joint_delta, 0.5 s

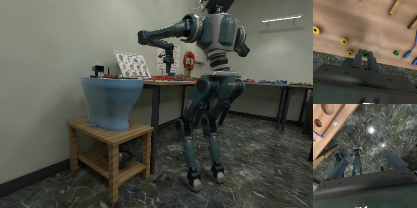R joints 58 66 -38 126 93 -115 55, 347 -298 1023, -1 0 -100, 0 -100 0, 110. L joints 72 55 -86 126 75 -87 100, 350 191 881, 0 -1 -100, 47 -88 0, 17. Torso joints 390. Base. Camera -893 878 846, 89 -42 -18, -42 -91 5

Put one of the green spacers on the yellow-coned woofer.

L551698577544615456343483 B500500500
